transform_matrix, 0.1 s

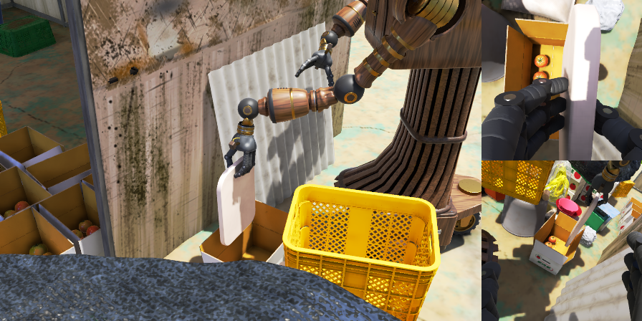R 294 -260 656, 38 83 -40, 89 -20 42, 126, tips 0 -75 145, 23 74 147, 0 74 147, -23 74 147. L 634 177 504, 17 27 -95, 81 -59 -2, 16, tips 0 32 145, 23 -2 146, 0 -2 146, -23 -2 146. Camera 681 1656 1539, -3 -83 -55, -100 5 -2
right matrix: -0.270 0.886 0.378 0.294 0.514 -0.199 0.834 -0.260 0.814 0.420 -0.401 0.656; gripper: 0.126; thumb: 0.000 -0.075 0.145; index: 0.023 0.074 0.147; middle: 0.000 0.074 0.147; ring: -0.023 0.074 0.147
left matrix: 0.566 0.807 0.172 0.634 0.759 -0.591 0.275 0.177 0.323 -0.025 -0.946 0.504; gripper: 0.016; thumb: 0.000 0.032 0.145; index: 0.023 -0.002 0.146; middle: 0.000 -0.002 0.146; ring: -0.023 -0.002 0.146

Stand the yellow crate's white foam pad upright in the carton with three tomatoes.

right matrix: -0.270 0.886 0.377 0.294 0.515 -0.198 0.834 -0.260 0.814 0.420 -0.402 0.636
left matrix: 0.566 0.807 0.172 0.635 0.759 -0.591 0.274 0.177 0.323 -0.025 -0.946 0.485; gripper: 0.001; thumb: 0.000 0.023 0.143; index: 0.023 0.002 0.144; middle: 0.000 0.004 0.144; ring: -0.023 0.004 0.144
